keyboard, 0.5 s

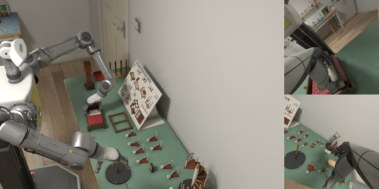R -111 1066 792, 0 100 0, 97 0 25, 104, tips 9 -10 133, 25 112 135, 7 113 135, -11 113 131. L -291 1318 1434, 1 100 -1, 96 0 29, 69, tips 12 -8 134, 25 -93 135, 7 -93 135, -11 -95 132. Base. Camera 1376, 2 63 77, 100 -3 0

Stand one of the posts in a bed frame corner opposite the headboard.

L> r52
